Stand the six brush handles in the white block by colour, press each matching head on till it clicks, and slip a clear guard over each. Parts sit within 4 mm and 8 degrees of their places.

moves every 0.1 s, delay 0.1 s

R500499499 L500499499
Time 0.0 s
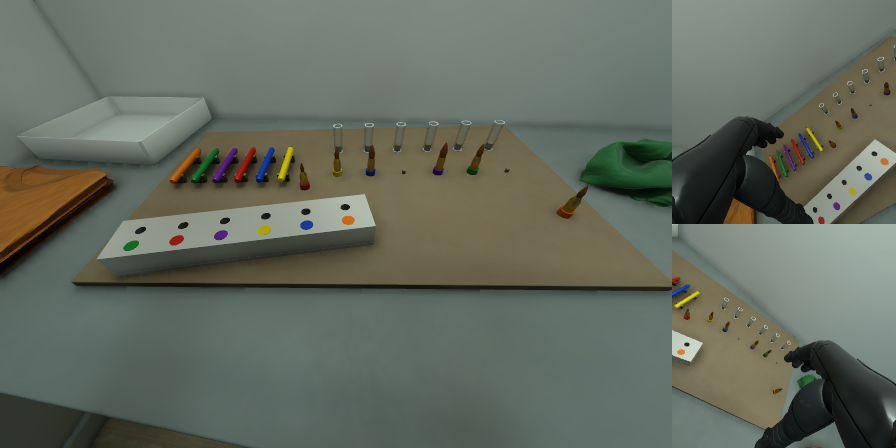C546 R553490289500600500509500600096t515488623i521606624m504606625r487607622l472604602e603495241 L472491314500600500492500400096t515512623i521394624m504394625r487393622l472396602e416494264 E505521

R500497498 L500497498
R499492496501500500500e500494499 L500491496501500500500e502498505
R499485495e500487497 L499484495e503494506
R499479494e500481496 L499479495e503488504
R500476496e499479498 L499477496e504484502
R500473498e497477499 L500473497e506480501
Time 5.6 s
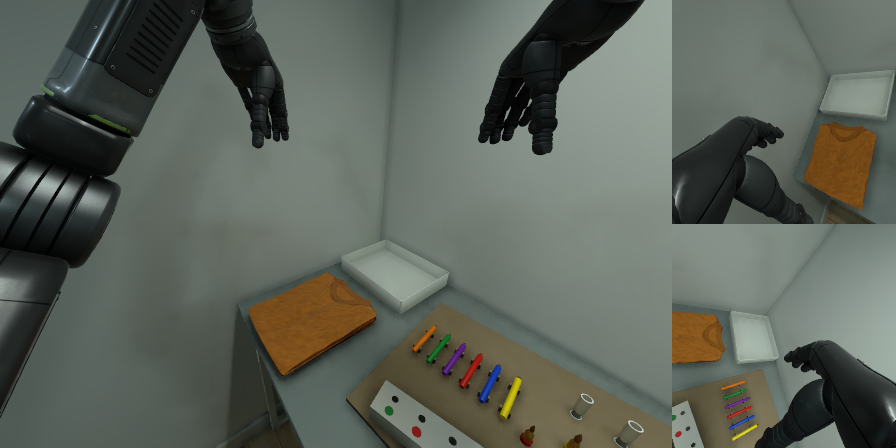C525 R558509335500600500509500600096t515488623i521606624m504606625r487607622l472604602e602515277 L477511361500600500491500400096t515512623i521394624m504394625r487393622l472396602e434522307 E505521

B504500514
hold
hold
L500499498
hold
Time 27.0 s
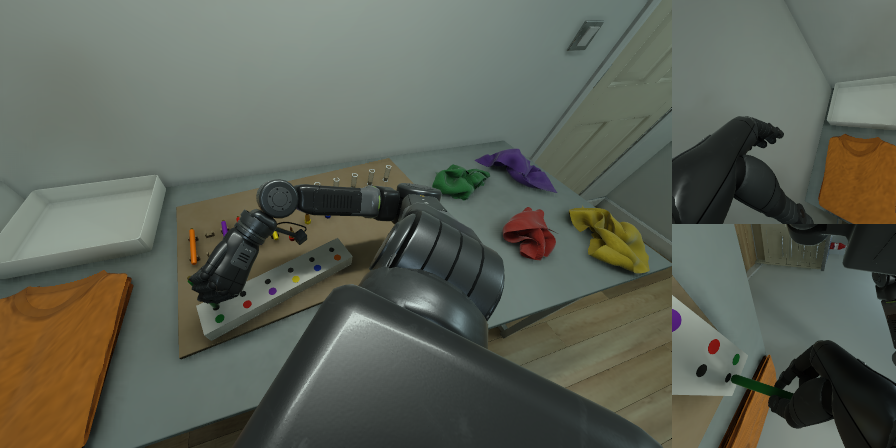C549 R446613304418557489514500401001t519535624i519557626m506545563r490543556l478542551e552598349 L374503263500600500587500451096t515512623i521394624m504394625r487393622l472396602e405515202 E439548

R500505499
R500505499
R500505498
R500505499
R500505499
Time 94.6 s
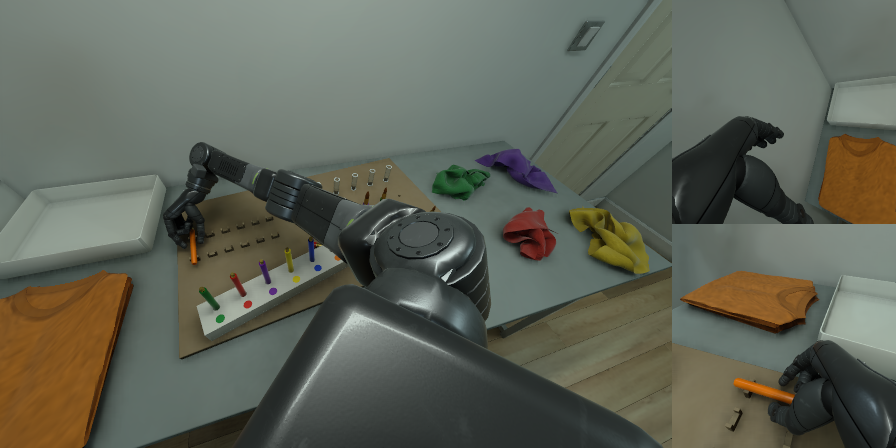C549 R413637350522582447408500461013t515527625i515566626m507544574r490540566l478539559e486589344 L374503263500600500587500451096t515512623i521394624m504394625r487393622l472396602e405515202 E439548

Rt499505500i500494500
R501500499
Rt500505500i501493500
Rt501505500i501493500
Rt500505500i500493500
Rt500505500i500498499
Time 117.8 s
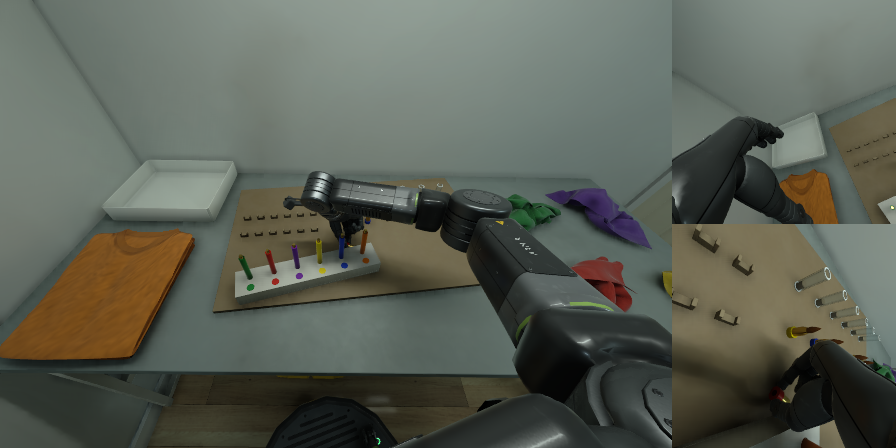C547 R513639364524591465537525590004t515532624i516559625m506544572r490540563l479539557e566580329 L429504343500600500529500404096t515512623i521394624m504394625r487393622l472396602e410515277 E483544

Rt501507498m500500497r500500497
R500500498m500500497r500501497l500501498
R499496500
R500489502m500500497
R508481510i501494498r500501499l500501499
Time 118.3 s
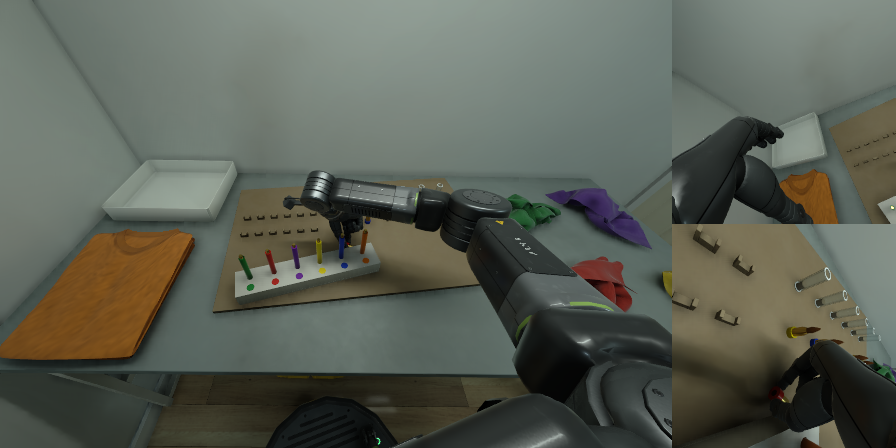C547 R513639364524590465537525589004t515532624i516559625m506544567r490540559l479540553e566580329 L429504343500600500529500404096t515512623i521394624m504394625r487393622l472396602e410515277 E483544

R520476515t501505499i500497499m500500499r500502500l500501500
R534478513m500500501l500500501e527484499
R545484507500500501500m500500502r500500501e539487494
R551492499r500500501e546492489
R553498493e548496485
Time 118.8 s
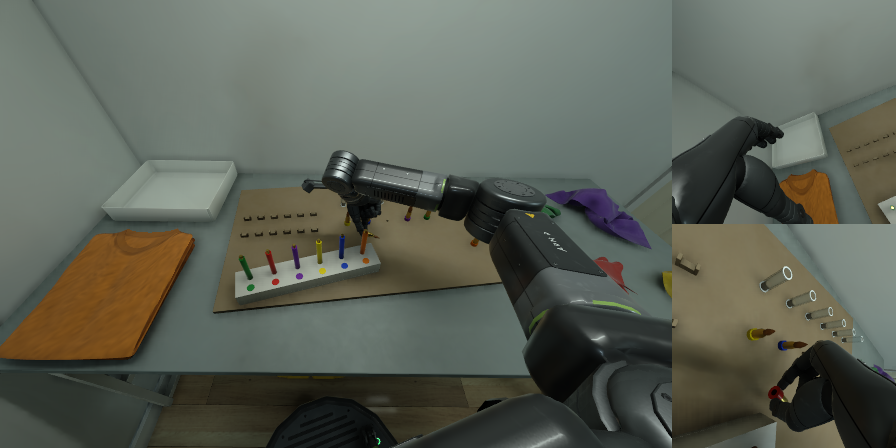C547 R527630369523591465536525590005t516532624i516560626m506544567r490542559l479540554e576575329 L429504343500600500529500404096t515512623i521394624m504394625r487393622l472396602e410516277 E483544

R552503489
R551505489500500501500
R547507489
R541509490
R527509493
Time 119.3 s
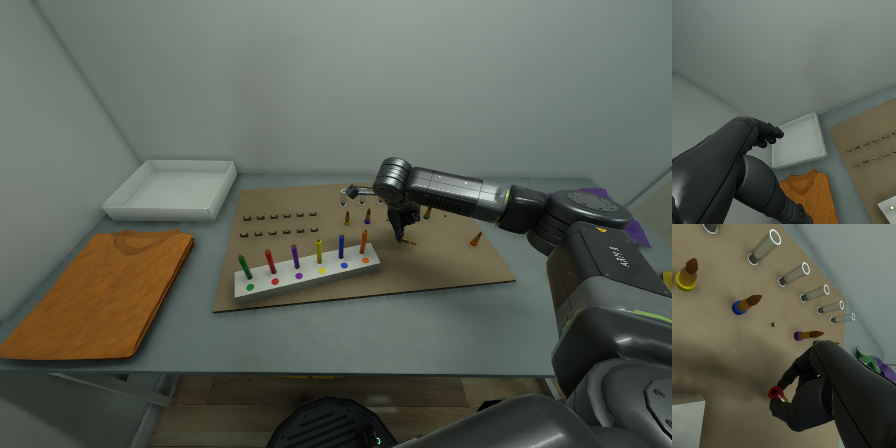C547 R552632364522591465536526590004t516532624i516560626m506544567r490542560l479540554e599573319 L429504343500600500529500404096t515512623i521394624m504394625r487393622l472396602e410515277 E483544

R515509496
R506505498
hold
hold
hold
R499499498501500500500
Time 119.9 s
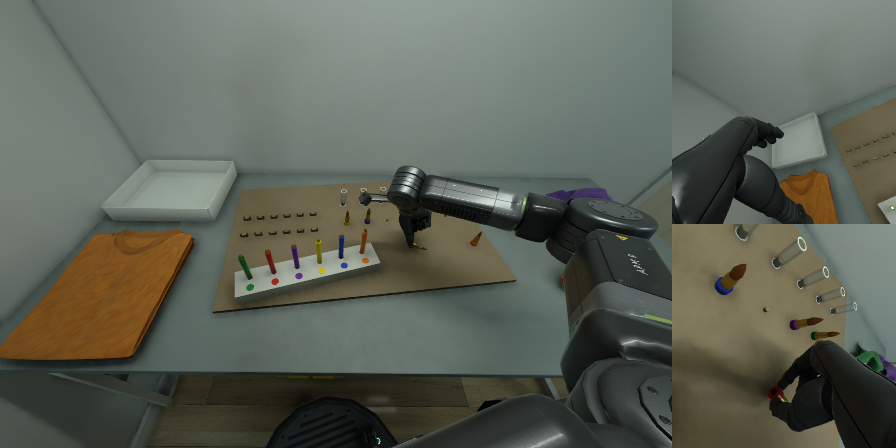C547 R559636363522591465536526590004t516533624i516560626m506544567r490542560l479540554e605573314 L429504343500600499529499404096t515512623i521394624m504394625r487393622l472396602e410515277 E483544

R499501497506500500500
R499503496510500499500
R499503496513500499500
R498503497514500499500
R499503497
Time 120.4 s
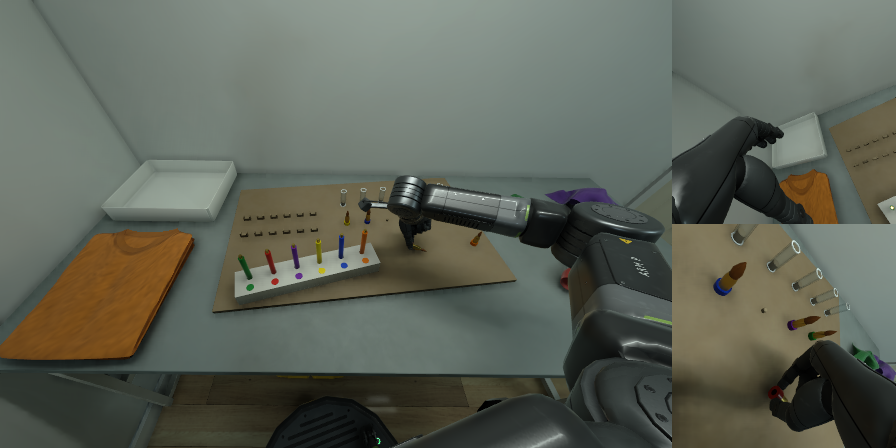C547 R558637363523594475536515592004t516533624i516560626m506544567r490542560l479540554e607574313 L429504343500600500529500404096t515512623i521394624m504394625r487393622l472396602e410515277 E483544

R500503498504500500500
R500502499
R499502499
R499501499
R500498499
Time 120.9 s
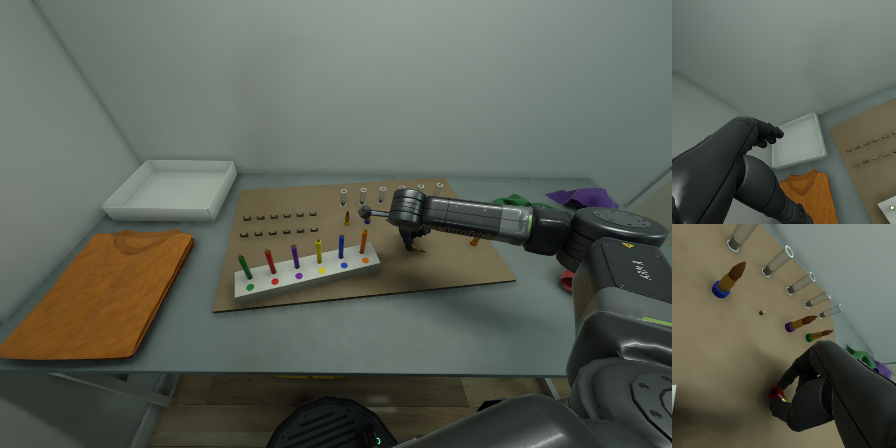C547 R558639363523596484536507593005t516532624i516560626m506544567r490542560l479540554e608575312 L429504343500600500529500404096t515512623i521394624m504394625r487393622l472396602e410515277 E483544

R500498499
hold
hold
hold
hold
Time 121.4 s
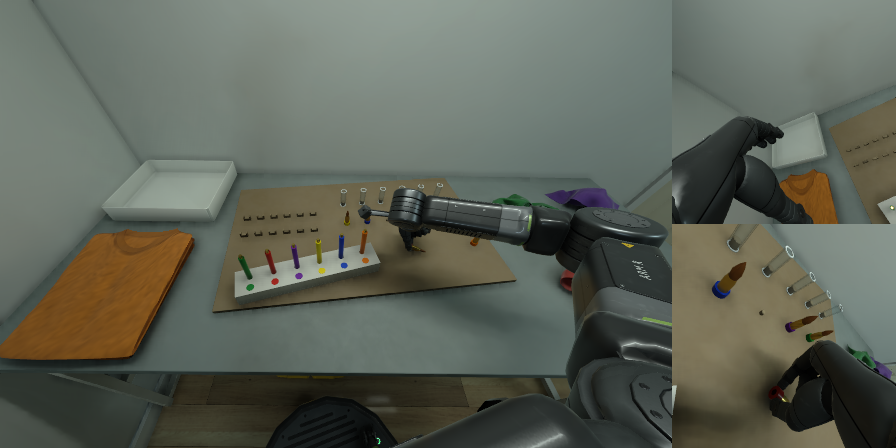C547 R558639363523596483536507593005t516533624i516560626m506544567r490542560l479540554e608575312 L429504343500600500529500404096t515512623i521394624m504394625r487393622l472396602e410515277 E483544

R499498499t500504499m500500501r500500501l500500501
Rt500501500i500499500
Rt500499500i500501500m500500499r500500499l500500499
R500498499t500499500i500501500m500500499r500500499l500500499
Rt500498500i500502500
R500497499t500498500i499503500
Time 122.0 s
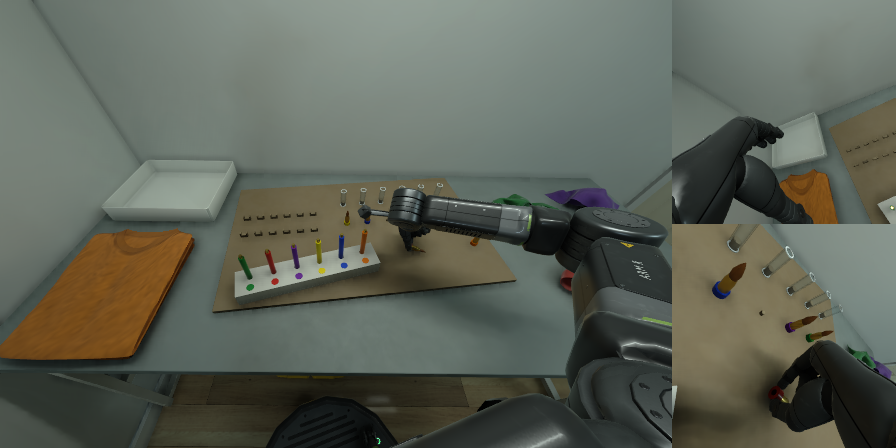C547 R558639363523596483536508593006t515531624i516561626m506544567r490542559l478540554e608575312 L429504343500600500529500404096t515512623i521394624m504394625r487393622l472396602e410515277 E483544

R499491499t500496500i499505500m500500501r500500501
R499485499t500497500m500499503r500499503l500500502
R500486498502501502500m500500505r500499505l500500503
R501491498503501506500m500500505r500499505
R502494497506502512500m500500502r499500502
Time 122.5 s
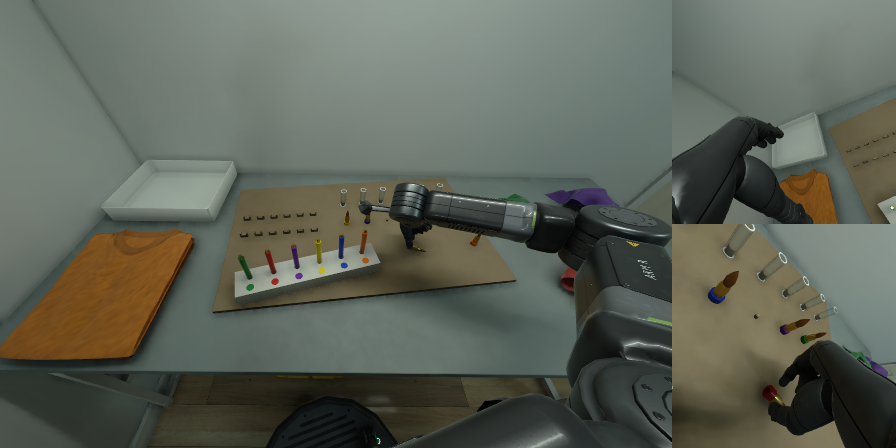C547 R558635363522596484536507593012t515527624i515566626m507543570r491541562l478540555e609574311 L429504343500600500529500404096t515512623i521394624m504394625r487393622l472396602e410515277 E483544

R503494497508502516500m500500502r499500502l500500502
R504495496510502518500m500500502r500500501
R505496496510502518500
R505496496510503518500
R505496496510503518500l501499501
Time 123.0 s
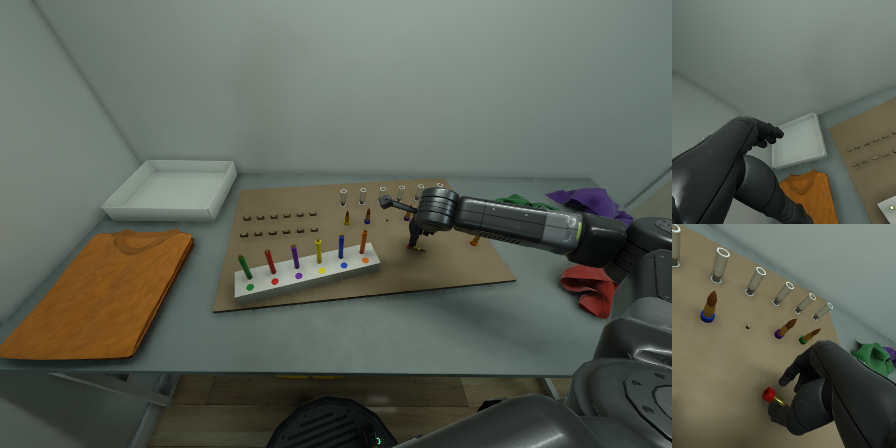C547 R559633362496600497538504592013t515527624i515567626m507543574r490540566l478540558e619571301 L429504343500600500529500404096t515512623i521394624m504394625r487393622l472396602e410515278 E483544

R505497496510503519500
R505497495510502519500
R505498495510502518500
R505499495510503518500
R505500496510503518500
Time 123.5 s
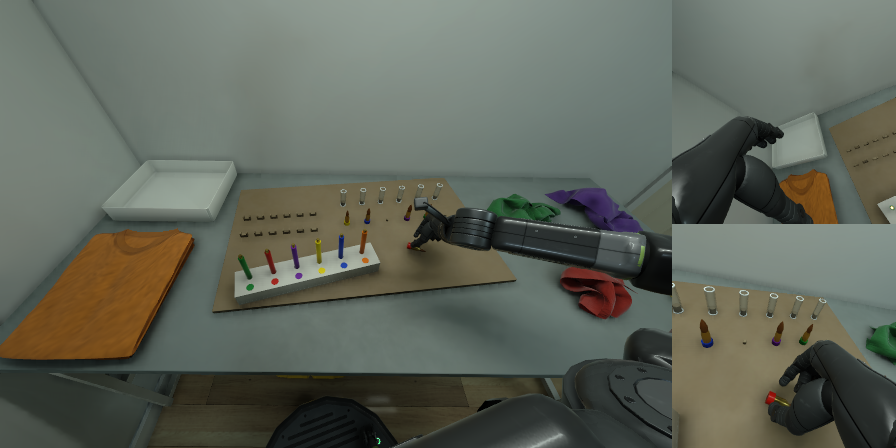C547 R561632361465593515542501591013t515527624i515567626m507543574r490540566l479539559e629565287 L429504343500600500529500404096t515512623i521394624m504394625r487393622l472396602e410515278 E483544

R505500496509502518500
R504501496507501514500
R503502497505501509500
R500501498503501505500
hold
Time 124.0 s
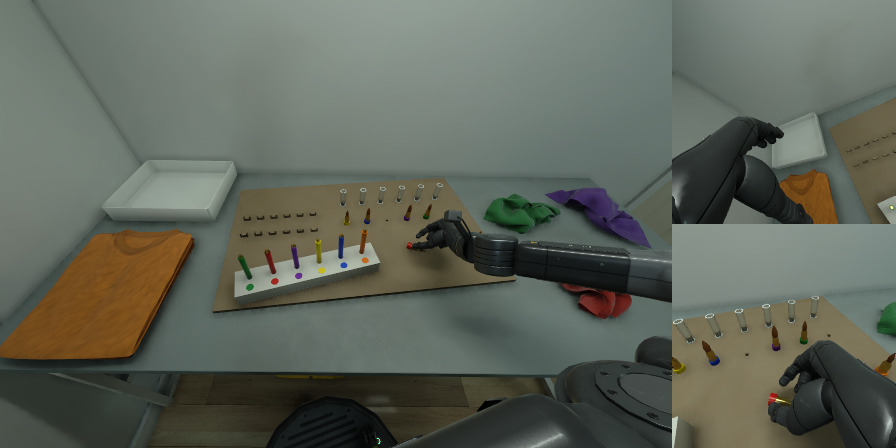C547 R562632360444578528544500590013t515527624i515567626m507543574r490540566l479539559e632560280 L429504343500600500529500404096t515512623i521394624m504394625r487393622l472396602e409516278 E483544

hold
hold
R500502500499498500500
R500506501499496500500
R500510502500494499500
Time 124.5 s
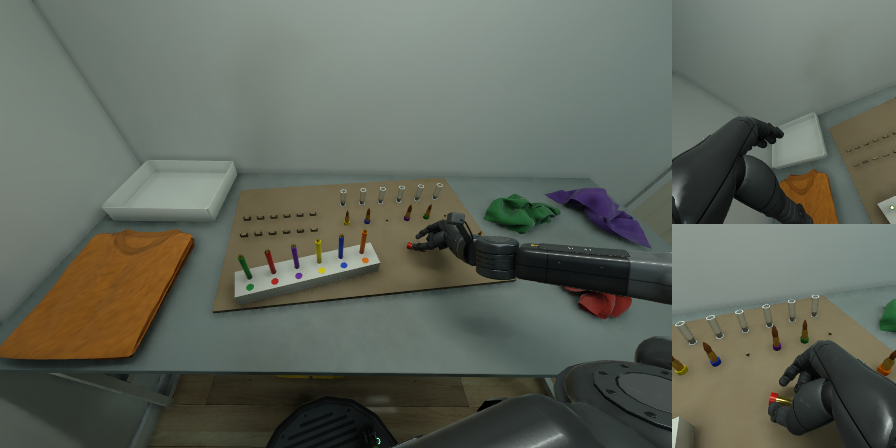C547 R562633360442576528543500590013t515527624i515567626m507543574r490540566l479539559e632560280 L429504343500600500529500404096t515512623i521394624m504394625r487393622l472396602e409516278 E483544

R500512502500495499500
R500514501500497500500
R499514499
R499509499
hold
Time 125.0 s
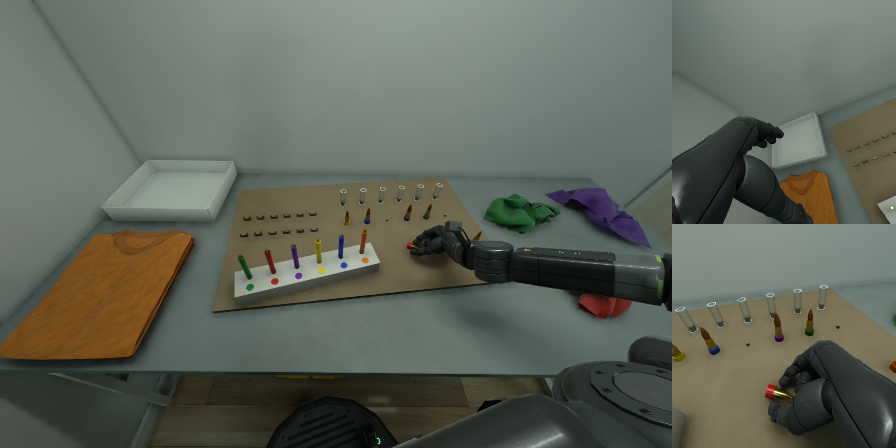C547 R562640361440577524538500593013t515527624i515567626m507543574r490540566l479539559e631563282 L429504343500600500529500404096t515512623i521394624m504394625r487393622l472396602e409515278 E483544

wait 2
Rt500505500i501493500
hold
Rt500505500i501493500
Rt500504500i501493500
Rt500504500i501493500
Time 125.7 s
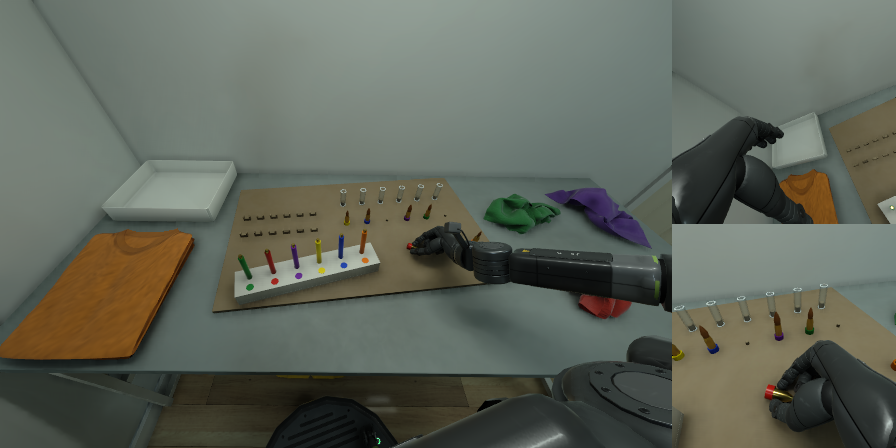C547 R562640361440577524538500592005t515532624i516560626m507543574r490540566l479539559e631563282 L429504343500600500529500404096t515512623i521394624m504394625r487393622l472396602e409515278 E483544

Rt500501500i501497499
Rt500505498i501493497m500500499r500500499l500500499
Rt500508497i501492496m500500497r500500497l500500497
Rt501510497i501492497
Ri501492498m500500497r500500497
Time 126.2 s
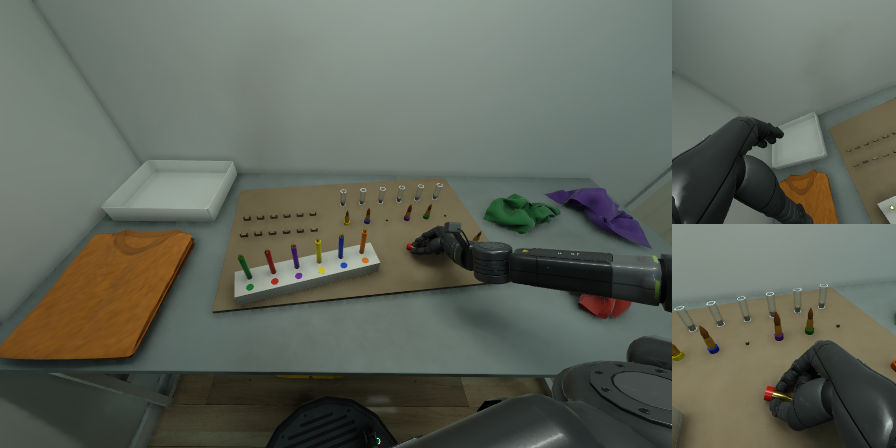C547 R562640361440577524538500592003t515532624i516557626m507544573r490540565l479539558e631563282 L429504343500600500529500404096t515512623i521394624m504394625r487393622l472396602e409515278 E483544

Rt501508498m500500497r500500497l501501498
Rm500500497l501501498
Rm500500497r500500497l500501498
hold
R499495499m500500497r499501498l500500498
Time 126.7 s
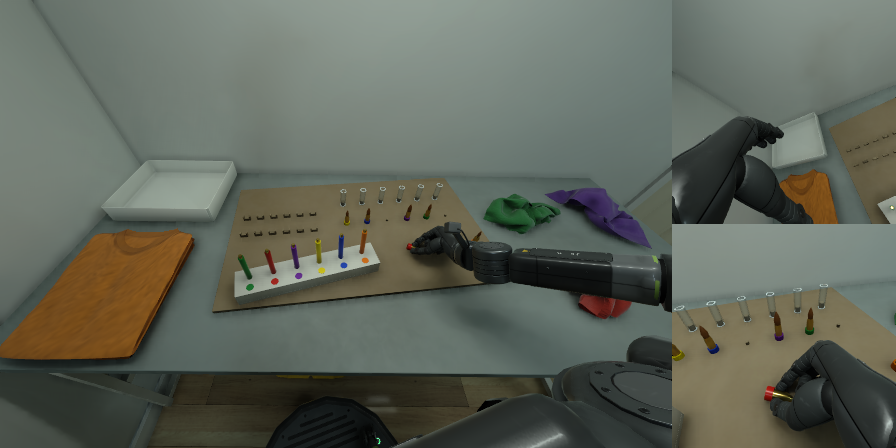C547 R562640361440577524538500592002t515533624i516557626m507544568r491540560l479541554e631563282 L429504343500600500529500404096t515512623i521394624m504394625r487393622l472396602e409515278 E483544

R499491499500499499500
R499490499500498495500
R498493500500497491500m500501498r500501499l500501499
R497494500501496487500
R497495500501494484500
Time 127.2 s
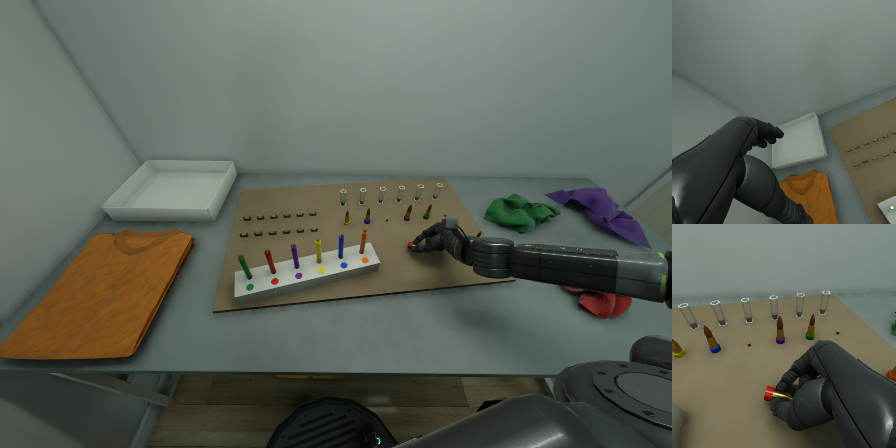C547 R562638361446581523535497594003t515533624i516557626m507544565r490542558l478541552e631562282 L429504343500600500529500404096t515512623i521394624m504394625r487393622l472396602e409516278 E483544

R497495499501493482500
R496496499501493481500
R495495500502493481500
R495495500502493481500
R496495500501493481500
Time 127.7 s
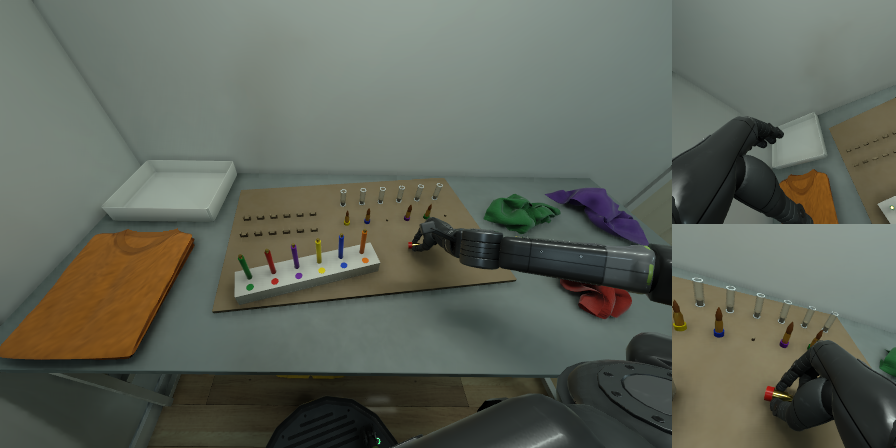C547 R561636361471594520521486597003t515533624i516557626m507545564r490542558l478541552e630565285 L429504343500600500529500404096t515512623i521394624m504394625r487393622l472396602e409515278 E483544

R496496499501494481500
R495496499501494481500e492506514
R495496500502493481500e491505515
R495496500501493481500
R495498499501494481500
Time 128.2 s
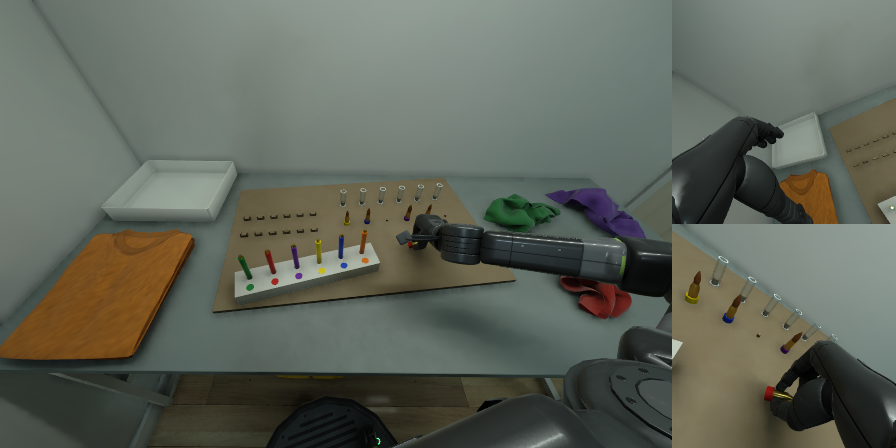C547 R561635361501598520504480598003t515533624i516557626m507545564r490542558l478541552e626568291 L429504343500600500529500404096t515512623i521394624m504394625r487393622l472396602e410515278 E483544

R495497499501494481500
R495498499501493481500
R495497499501493482500
R495498499502493482500
R495498499502494481500
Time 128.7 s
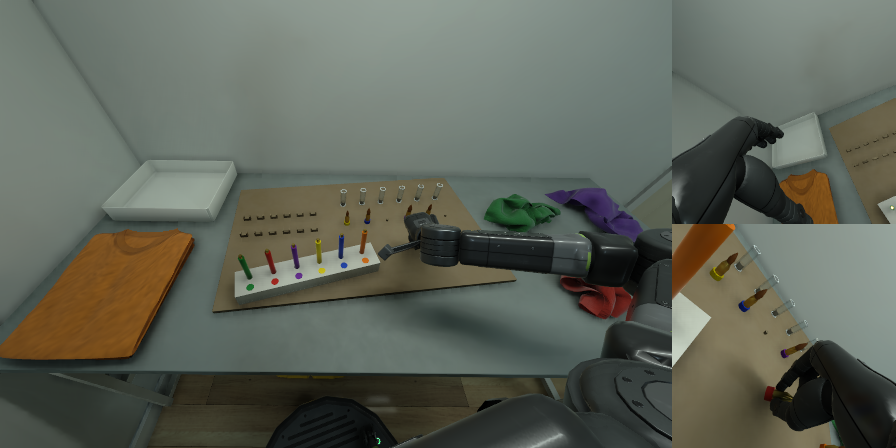C547 R560634362530592524486480597003t515533624i516557626m507545564r490542558l478541552e621572298 L429504343500600500529500404096t515512623i521394624m504394625r487393622l472396602e410515278 E483544

R495498498501493481500
R495498499501493481500
R495499499501493481500t502508498
R495499499502494481500
R495498499502494482500
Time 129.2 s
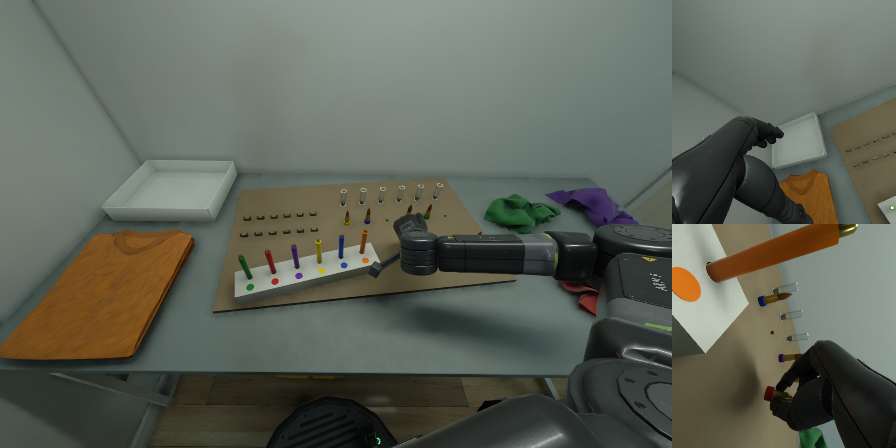C547 R559633362555578530469485594003t516533624i516557626m507545564r490542558l478541552e615577304 L429504343500600500529500404096t515512623i521394624m504394625r487393622l472396602e410515278 E483544

R495499498501494482500e486505512
R496500498501494482500e486503512
R497501498501495486500
R497501499501496490500
hold
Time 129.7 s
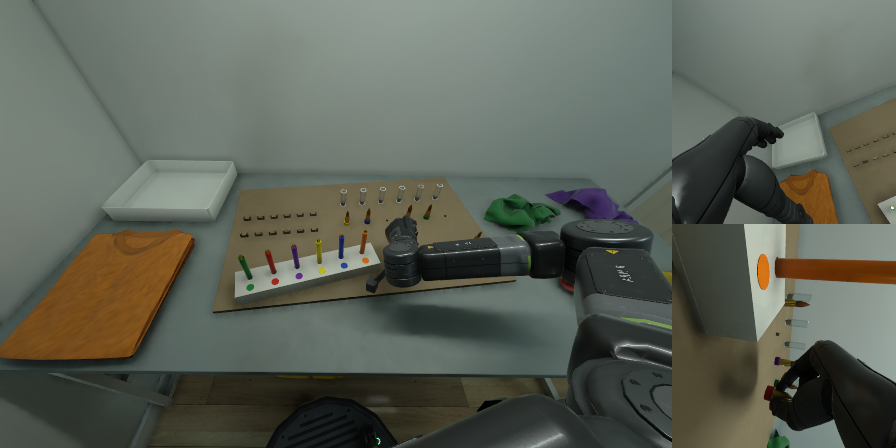C547 R558633362571559538457494590003t516533624i516557626m507545564r490542558l478541552e608579310 L429504343500600500529500404096t515512623i521394624m504394625r487393622l472396602e410516278 E483544

hold
hold
R500501498501500499500
R500503498502500498500
R500505498503500497500
R499505498503500496500
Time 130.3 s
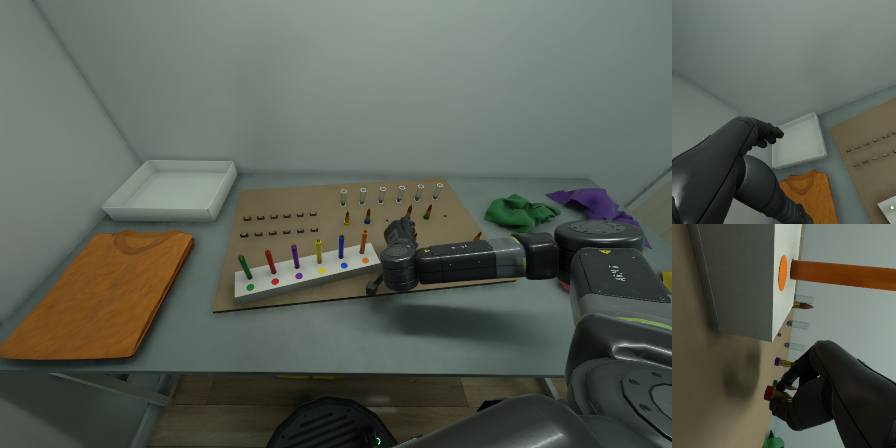C547 R558634362573556540456494589003t516533624i516557626m507545564r490542558l478541552e607580311 L429504343500600500529500404096t515512623i521394624m504394625r487393622l472396602e410516278 E483544

R499505498503500496500
R500505498503500496500
R500505498
R500504499
R500503499
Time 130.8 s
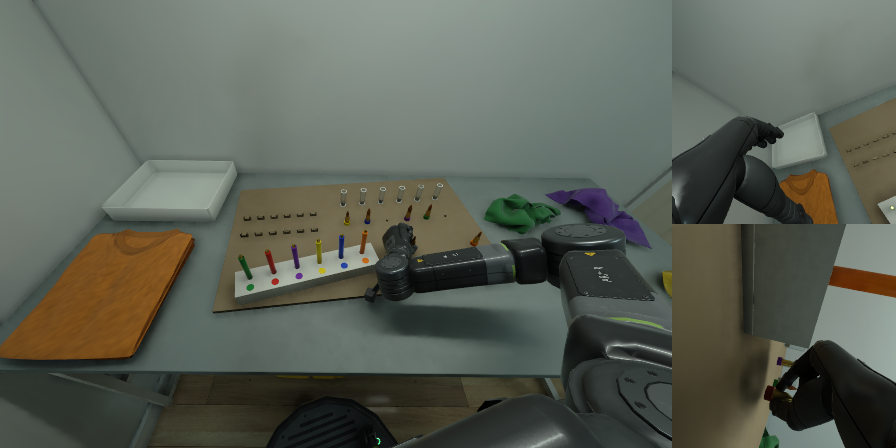C547 R558637361576550542455493589003t516533624i516557626m507545564r490542558l478541552e604583311 L429504343500600500529500404096t515512623i521394624m504394625r487393622l472396602e410516278 E483544

R500502499
R500502499
R500501499
R499501499
R499502499
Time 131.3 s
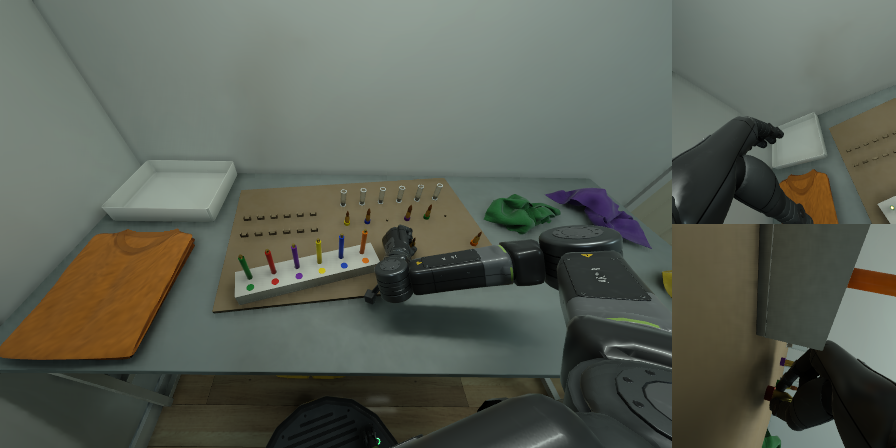C547 R558639362576550542455493589003t516533624i516557626m507545564r490542558l478541552e604584311 L429504343500600500529500404096t515512623i521394624m504394625r487393622l472396602e410516278 E483544

hold
R500498499
hold
R500498499
hold
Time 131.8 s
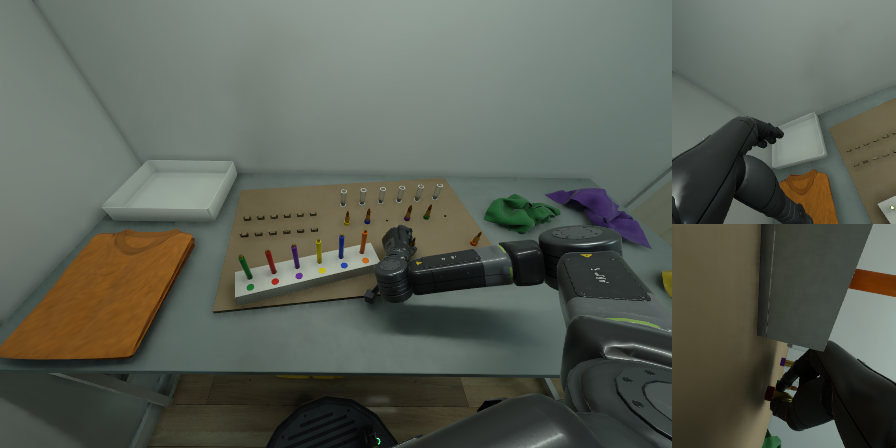C547 R558639362576550542455493589003t515533624i516557626m507545564r490542558l478541552e604584311 L429504343500600500529500404096t515512623i521394624m504394625r487393622l472396602e410516278 E483544

hold
hold
R499498499t501504499i501496499
R499497499t499500500i500499500
Rt500499500i500501500
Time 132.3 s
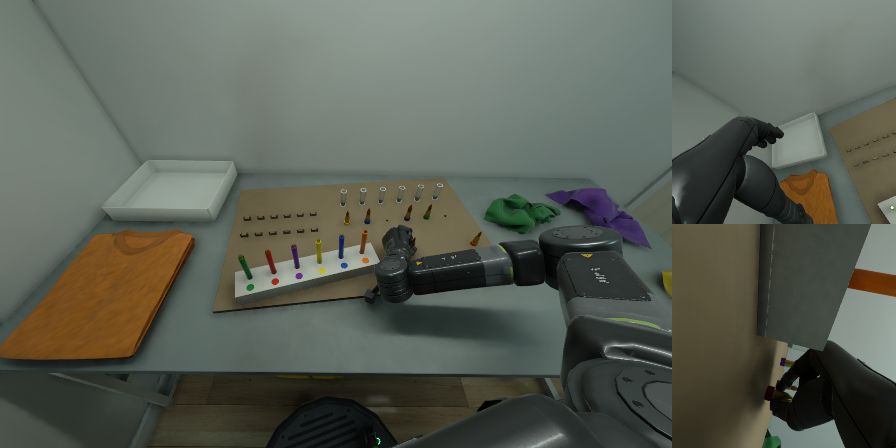C547 R558639362576550542455493589003t515533624i516557626m507545564r490542558l478541552e604584311 L429504343500600500529500404096t515512623i521394624m504394625r487393622l472396602e410516278 E483544

R500498499t500498500i500501500
Rt500498500i499502500
R499498498t500497500i499503500
R495496496t500492500i499510499m500500502r500500502l500499502
R491493494i499511499m500499507l501497503
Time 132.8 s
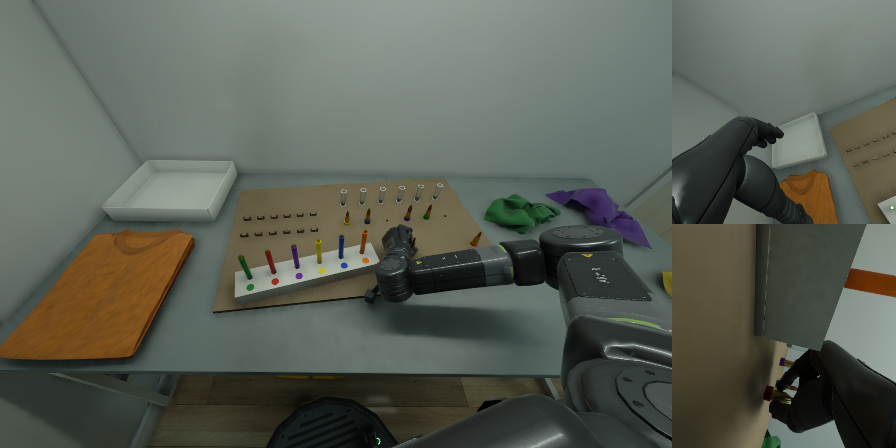C547 R558638361576550542455493589008t515530625i515559626m507545564r490542558l478541552e604584311 L429504343500600500529500404096t515512623i521394624m504394625r487393622l472396602e410516278 E483544

R488489493499500501500t500496500i500508499r500499506l501498504
R487485493498500503500m499501504
R488480495496501508500t500501500m499500502r500499505l500500502
R489477498495502512500m500500502r500500502l500500502
R493474504493502514500m500500502r500500502
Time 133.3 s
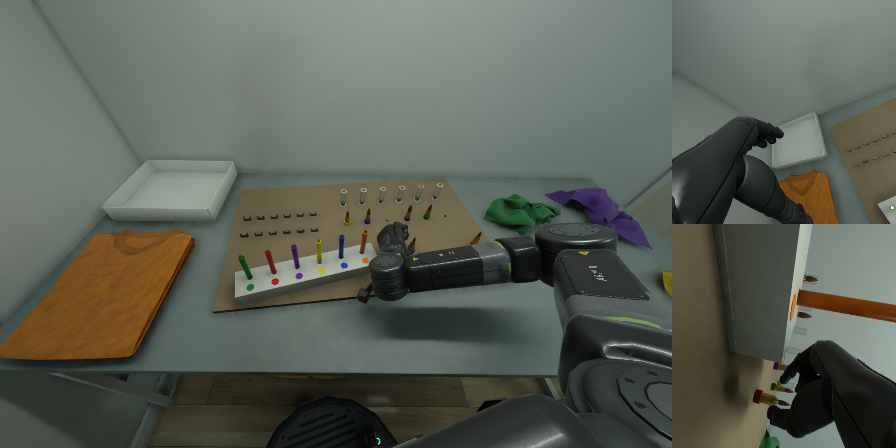C547 R552633359573555540456493589019t515524625i515569625m506545571r490541564l479539557e603584313 L429504343500600500529500404096t515512623i521394624m504394625r487393622l472396602e410515278 E483544

R496473509492502516500m500500502l500500502
R500474515492502517500
R503477519493502517500
R506478520493502515500m500500501
R506479517494502514500
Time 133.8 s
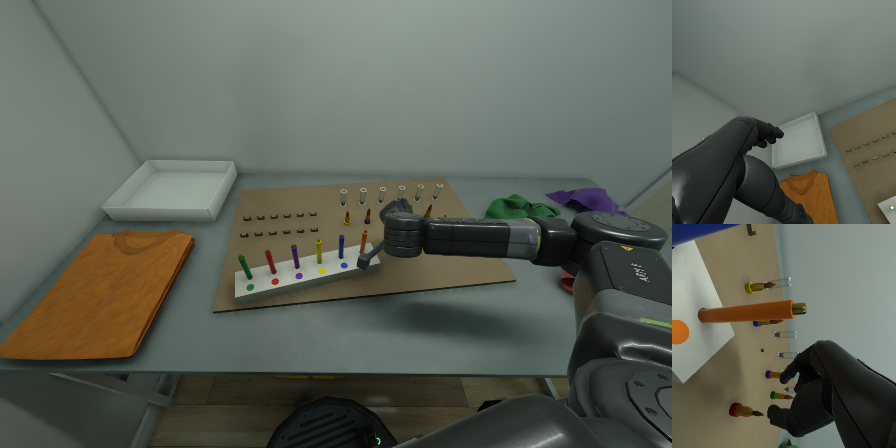C547 R550622364557577529461494592018t515524625i515570625m506544573r490541566l478539559e609576310 L429504343500600500529500404096t515512623i521394624m504394625r487393622l472396602e410516278 E483544

R503482511496501510500e509486495
R501485505498501506500
R500491501
hold
R500499499500500500500
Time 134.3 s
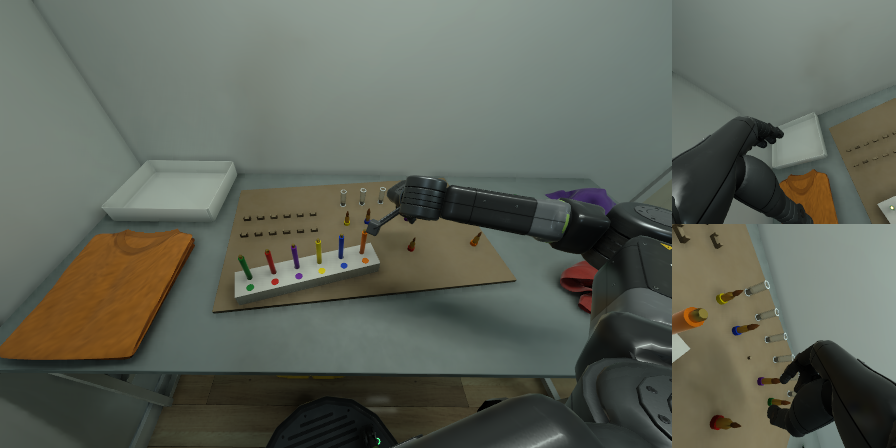C547 R551615369545587523464494593018t515524625i515570625m506544574r490541566l478539559e613570308 L429504343500600500529500404096t515512623i521394624m504394625r487393622l472396602e410516278 E483544

hold
hold
Rt500499500i500501501m500500501
Rt500492501i501510502m499501512
Rt500479502i503522502m498509532
Rt500469500i507530499m498538547
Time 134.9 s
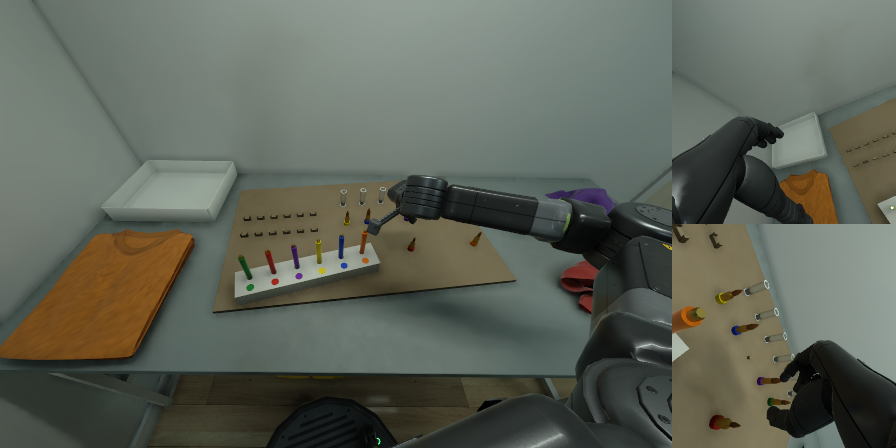C547 R552615369545587523464494593025t515520625i516576627m506543581r490541566l478539559e613570308 L429504343500600500529500404096t515512623i521394624m504394625r487393622l472396602e410516278 E483544

Rt500472497i506524497m500560537
R499498499i505514497m502547519
Rm502529502
Rm501510499
hold
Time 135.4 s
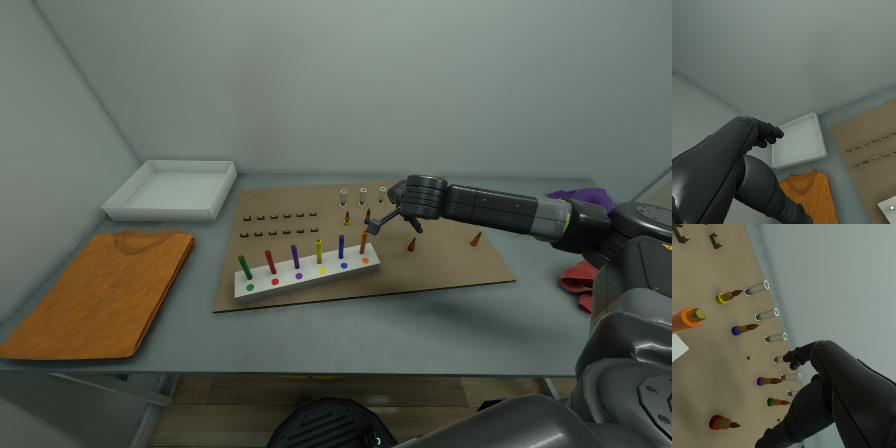C547 R552615369545587523464494593096t515488623i523605625m506603626r490541566l478539559e613570308 L429504343500600500529500404096t515512623i521394624m504394625r487393622l472396602e410516278 E483544

hold
R502500497499500502500t500510501i500494501m500494500
R504501495498500504500t500515501i500489501m500489500
R508503492497500509500t500515501i500488501m500488500
R511504490496500513500t500512500m500488500
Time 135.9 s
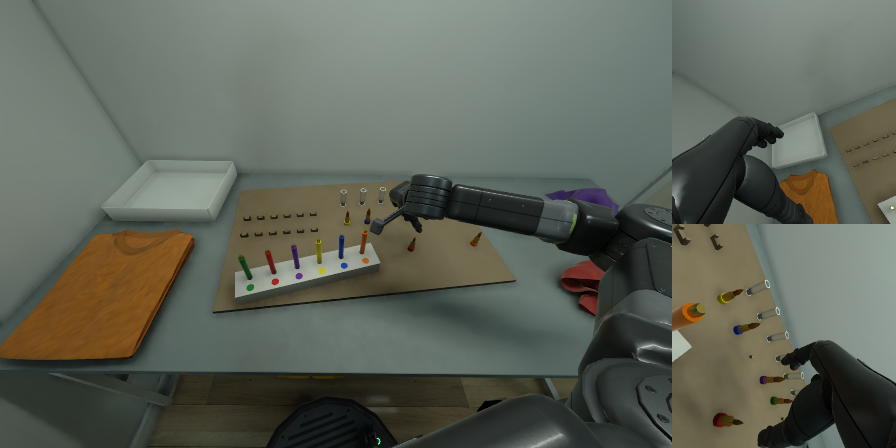C547 R553616368541589521464495593082t515500624i523596627m506598625r490541566l478539559e614570307 L429504343500600500529500404096t515512623i521394624m504394625r487393622l472396602e410516277 E483544

R514505488494501516500t500513500i501492499m500488500
R514505488493501517500t500514500i500491499m500488500
R512506489494501517500t500513500i500491500m500488500
R510507490494500515500t500510500i500489500m500488500
R507507493496500511500t500509500i500488500m500488500
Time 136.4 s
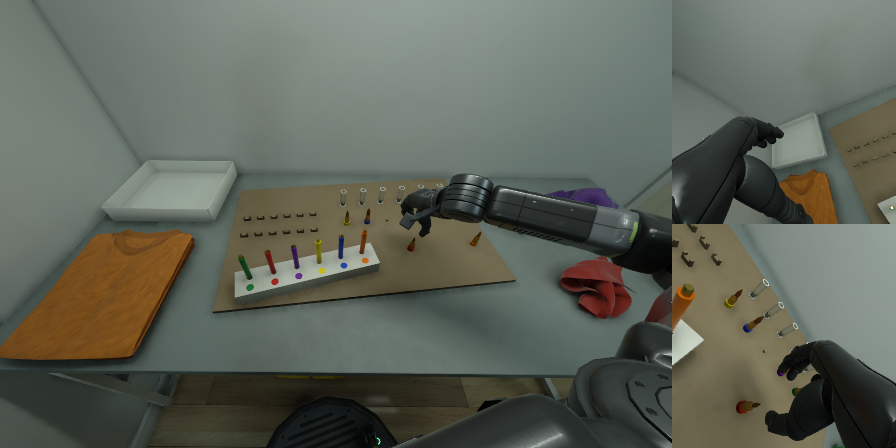C547 R558620363515598511467494594047t515519624i523583626m506579626r490541566l478539559e625565294 L429504343500600500529500404096t515512623i521394624m504394625r487393622l472396602e409516278 E483544

R504505496498500507500t500507500i500488500m500489500
R502503498t500502500m500495500
R501500499499501501500t500502500i500494500m500496500
R500499499t500502499i500498499m500498499
R499498499500500500500t501507498i500497499m500496498r500500498l501500498
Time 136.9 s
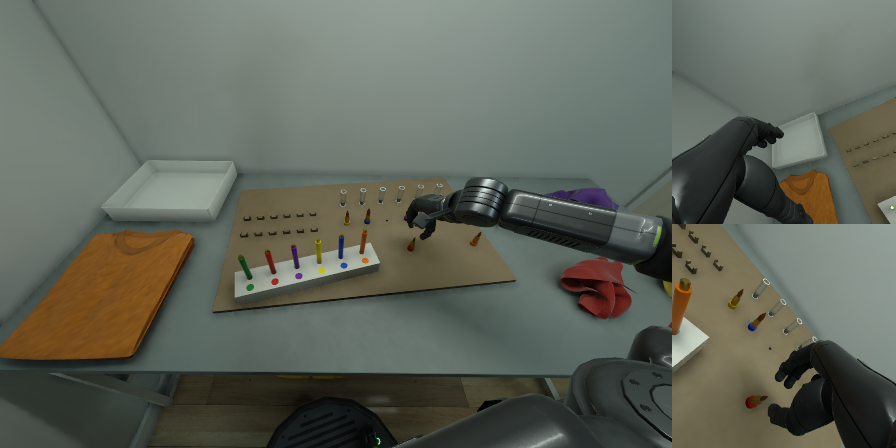C547 R560622362507599507468495595027t515526625i524568626m506567626r490541566l478539559e628563289 L429504343500600500529500404096t515512623i521394624m504394625r487393622l472396602e409516278 E483544

R499499499t500501500i500499500m500499500r500499500l501500501
Rt500503500i500497500m500498500r500500499l501500500
R499501499t500506499i500496500m500497500r500500497l500501498
R499505499t500498500i500500501m500501500r500500501l500500501
R499513499t500496501i500502501
